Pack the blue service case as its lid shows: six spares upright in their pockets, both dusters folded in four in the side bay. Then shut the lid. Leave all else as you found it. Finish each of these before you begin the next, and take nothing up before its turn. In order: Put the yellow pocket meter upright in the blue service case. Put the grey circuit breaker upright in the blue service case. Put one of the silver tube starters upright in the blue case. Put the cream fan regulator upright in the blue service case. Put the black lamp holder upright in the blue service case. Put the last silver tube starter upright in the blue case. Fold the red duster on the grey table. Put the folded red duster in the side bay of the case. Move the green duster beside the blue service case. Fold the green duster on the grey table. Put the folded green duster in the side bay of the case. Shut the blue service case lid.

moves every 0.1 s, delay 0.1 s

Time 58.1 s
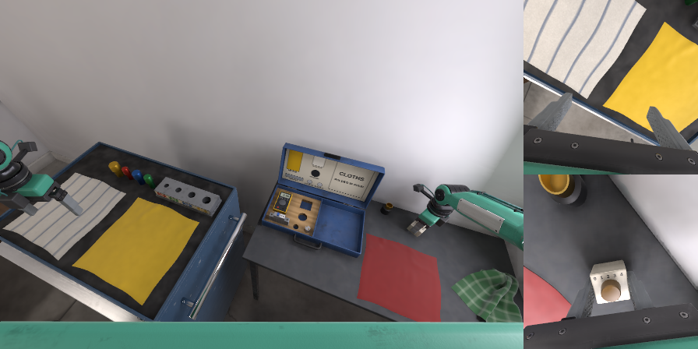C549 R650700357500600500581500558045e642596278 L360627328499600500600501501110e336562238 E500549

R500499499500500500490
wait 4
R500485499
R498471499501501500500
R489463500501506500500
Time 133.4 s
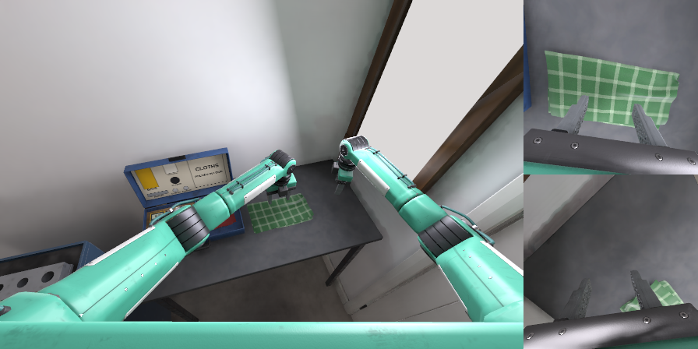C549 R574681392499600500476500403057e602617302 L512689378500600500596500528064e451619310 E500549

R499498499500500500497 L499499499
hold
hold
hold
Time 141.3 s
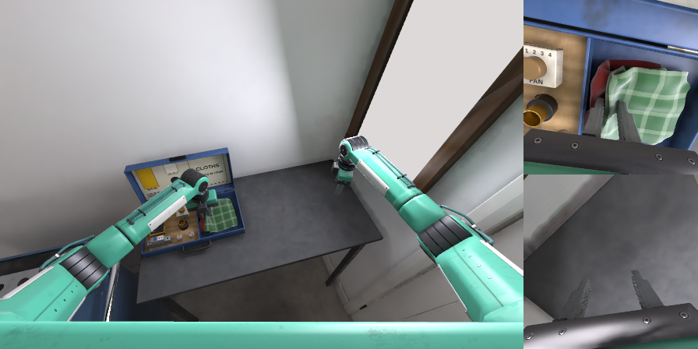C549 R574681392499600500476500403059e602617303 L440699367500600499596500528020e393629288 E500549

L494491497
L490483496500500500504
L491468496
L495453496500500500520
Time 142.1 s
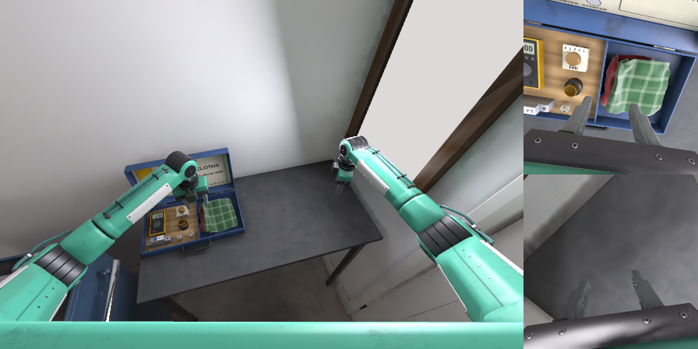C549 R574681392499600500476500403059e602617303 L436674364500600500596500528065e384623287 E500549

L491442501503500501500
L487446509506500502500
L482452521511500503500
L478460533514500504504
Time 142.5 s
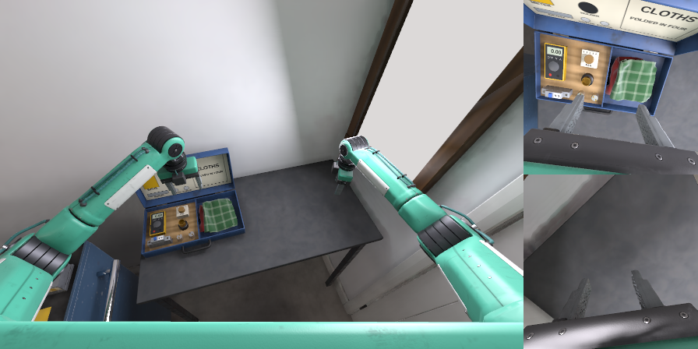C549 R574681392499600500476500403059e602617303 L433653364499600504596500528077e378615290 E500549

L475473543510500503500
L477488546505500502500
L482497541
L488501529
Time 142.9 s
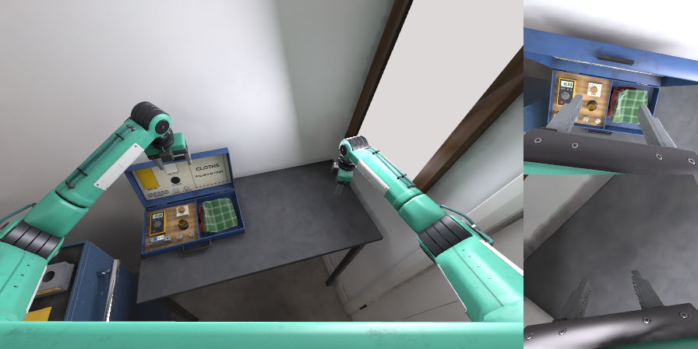C549 R574681392499600500476500403059e602617303 L422638383494598519596500528081e377608296 E500549

L494501514
L498499502500500500505
L500499498
hold
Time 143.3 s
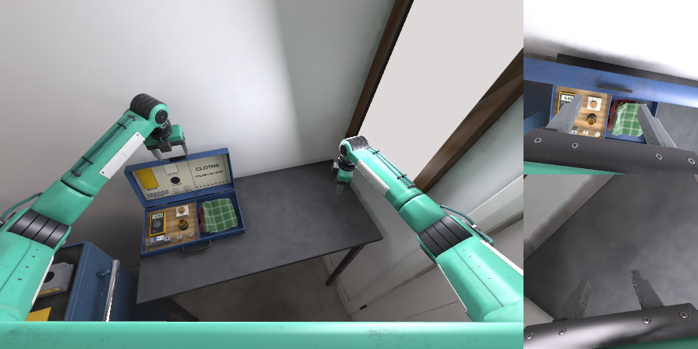C549 R574681392499600500476500403059e602617302 L418639390494598519596500528082e379606299 E500549

L501500499501500500497
hold
L500499499
hold
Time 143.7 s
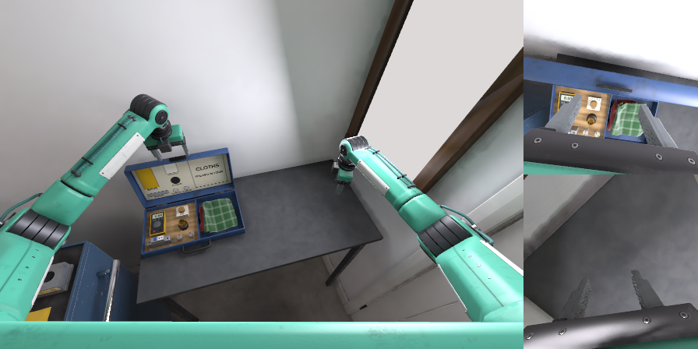C549 R574681392499600500476500403059e602617302 L418639390494598520596500528083e379607299 E500549

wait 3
L502499499
hold
L501499499
hold
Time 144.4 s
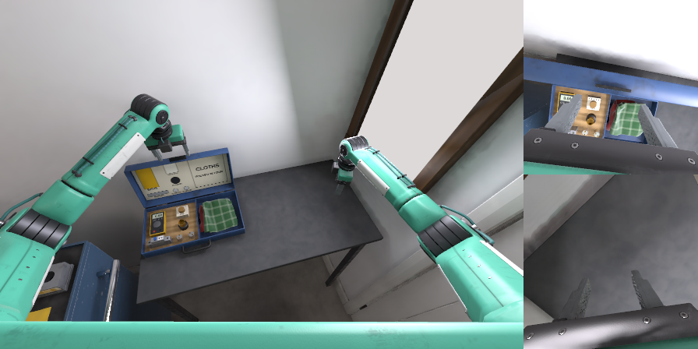C549 R574681392499600500476500403059e602617302 L419639390494598520596500528083e379607299 E500549

hold
L498506504
L497513509
L497516510
L498514508
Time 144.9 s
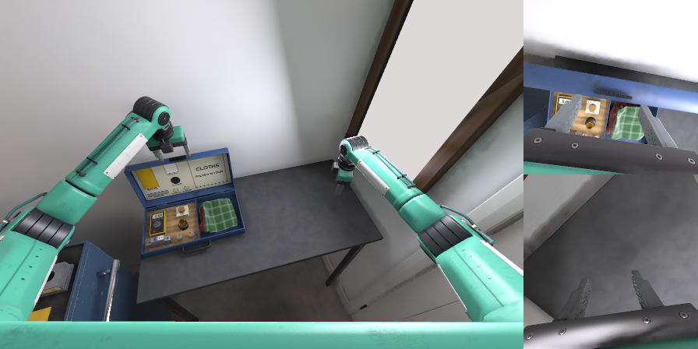C549 R574681392499600500476500403059e602617302 L418642393494598520596500528083e380607300 E500549

L499512504
L499510501
L500506500
L500501499
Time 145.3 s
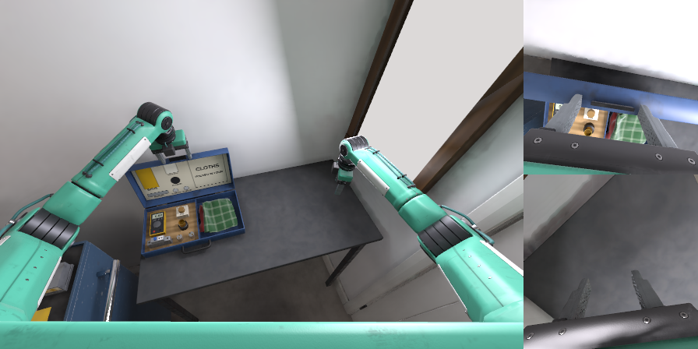C549 R574681392499600500476500403059e602617302 L417647395494598520596500528083e382608300 E500549

L500501499500500500460
L500501499500500499460
L500501499500500499460
L499501499500500500460
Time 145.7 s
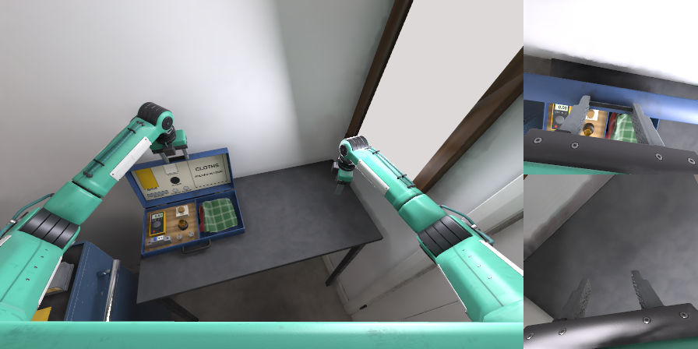C549 R574681392499600500476500403059e602617303 L417648395494598520596500527060e382608301 E500549

L499501498500500500490
L499501498500500500490
L499501498500500500490
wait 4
L502500488
L504500477501500500500
L507500465501499500500e485506482
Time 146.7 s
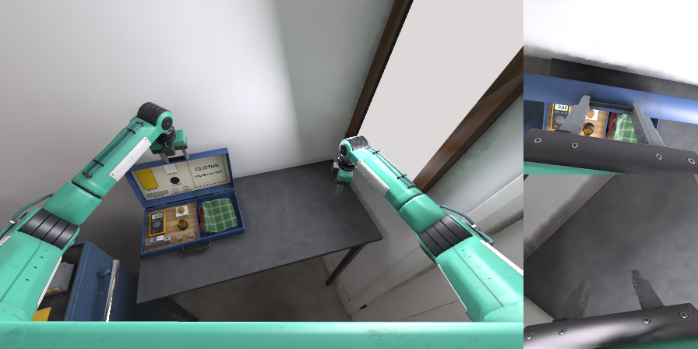C549 R574681392499600500476500403059e602617302 L417647395494598520596500527060e381609300 E500549

L509502458501499500500
L510507454501500500500
L511511453501500499500
L511515453502500499500
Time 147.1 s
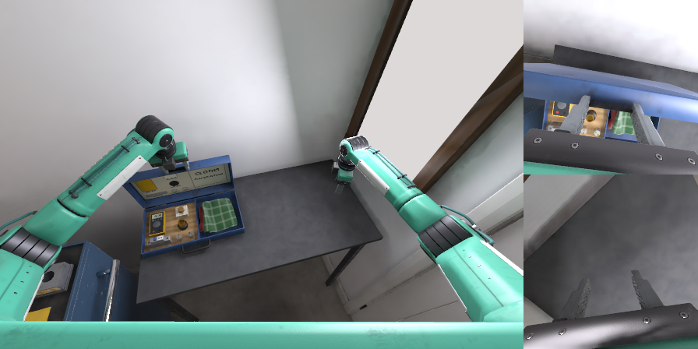C549 R574681392499600500476500403059e602617303 L422647379492596525596501528060e374612290 E500549

L510519455502500499500
L509523457502500500500
L509527459502500500500
L508532461503500500500
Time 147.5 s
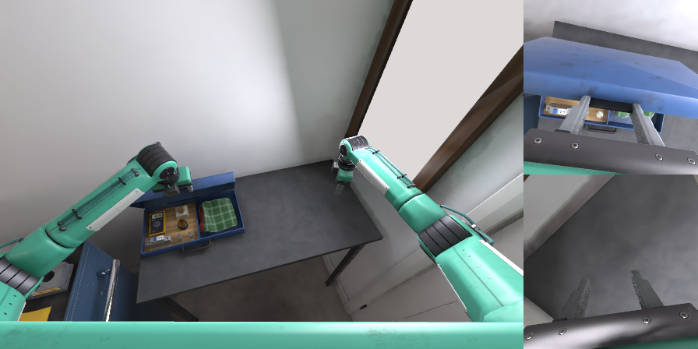C549 R574681392499600500476500403059e602617303 L427653361491595529596501528060e369617278 E500549

L507534464503499500500e494509473
L506537468503499499500
L505537473502500499500
L504537477502500500500
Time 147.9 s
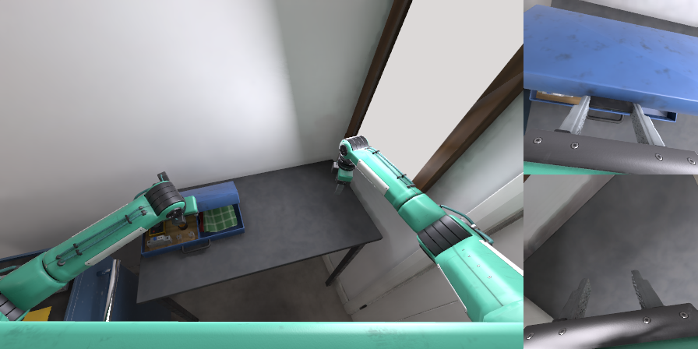C549 R574681392499600500476500403059e602617303 L431667346489593534596501528059e367621267 E500549

L504536481502500499500
L503533486502500499500
L502528489501500499500
L501523492501500499500
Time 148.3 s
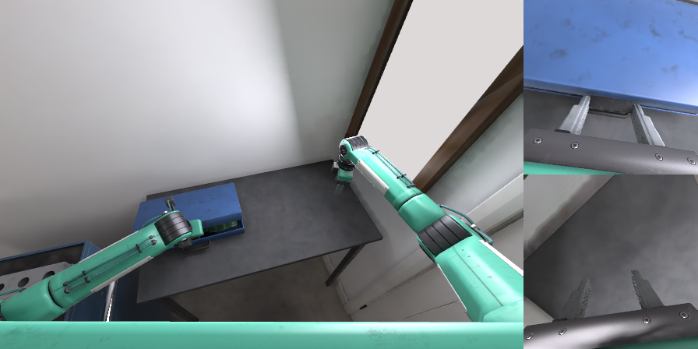C549 R574681392499600500476500403059e602617303 L434683338488592538596501528060e369626258 E500549

L501519494
L501515495500500499500e501502499
L501512496
L501508497499500499500
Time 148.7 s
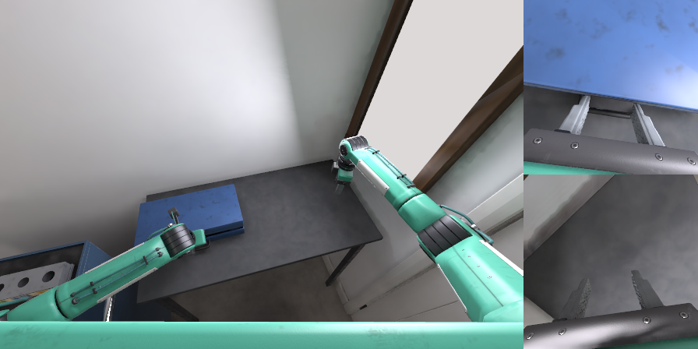C549 R574681392499600500476500403059e602617303 L434692336488591541596501528060e370628255 E500549

L501506497
L501505497
L500504497
L500503497500500499500
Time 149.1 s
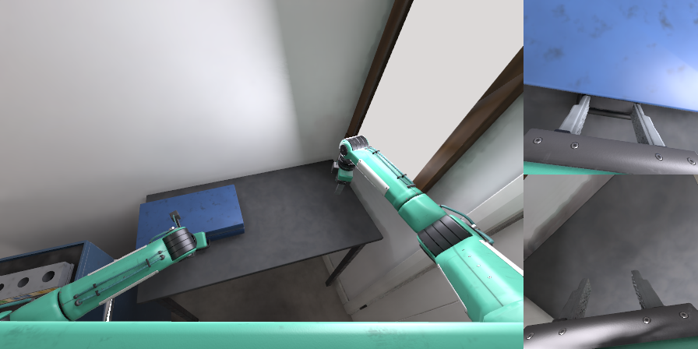C549 R574681392499600500476500403059e602617303 L434695336488590541596501528060e371629255 E500549

L501503497
hold
hold
L501502497499500499523
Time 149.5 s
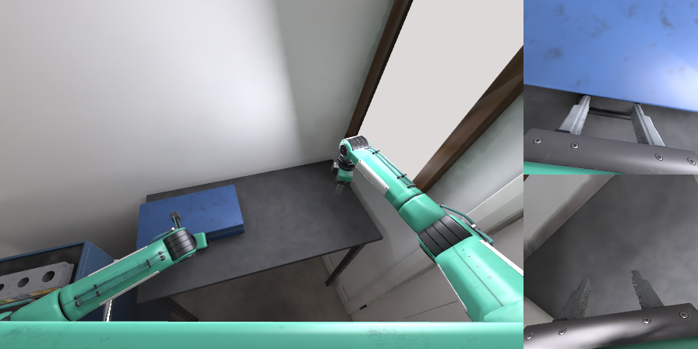C549 R574681392499600500476500403059e602617303 L434695336488590541596501528060e371629255 E500549

L501501496
L501490493
L502476490500500500509
L502464491496500499500
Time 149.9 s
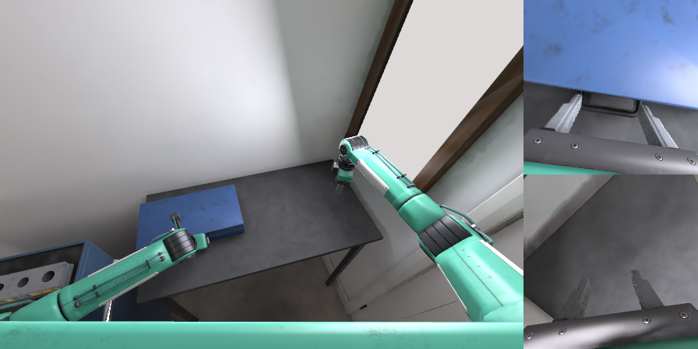C549 R574681392499600500476500403059e602617303 L434696335488591540596500528083e370629254 E500549

L501456494491500497512
L500453498487500497500e493486522
L499453502486500497506
L499463502488500497500
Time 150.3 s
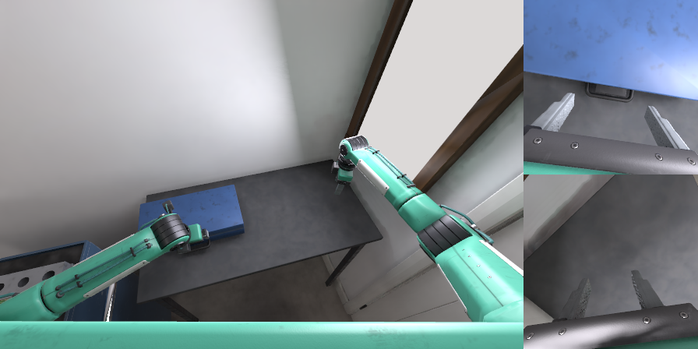C549 R574681392499600500476500403059e602617303 L435677332491595530596500528104e367624259 E500549

L500474501491500497500
L500485500495500499500
hold
hold
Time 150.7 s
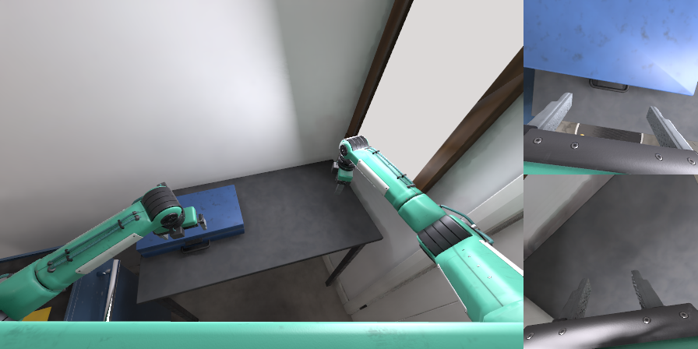C549 R574681392499600500476500403059e602617303 L435666333495598517596500528110e366621265 E500549

hold
hold
hold
hold
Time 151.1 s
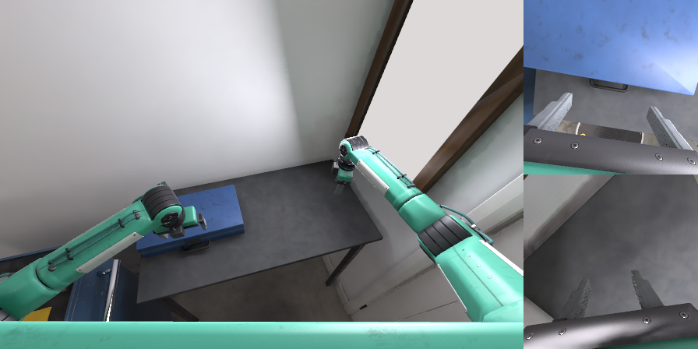C549 R574681392499600500476500403059e602617303 L435666333495598517596500528110e367621265 E500549

hold
hold
hold
hold
